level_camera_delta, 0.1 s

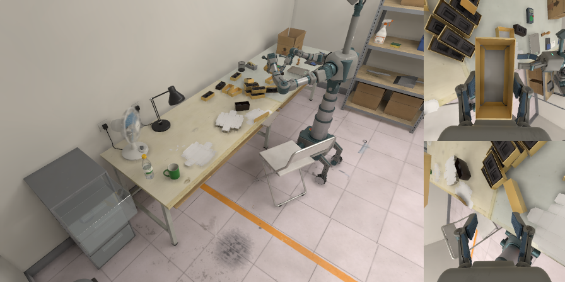R 651 1170 2341, -55 74 -40, 25 59 77, 69. L 520 1082 2205, 19 78 59, 72 -52 46, 65. Base. Camera 2148, -2 66 75, 100 3 0

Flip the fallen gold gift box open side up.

R489522492516491497500 L485505475492506516499 B500500500
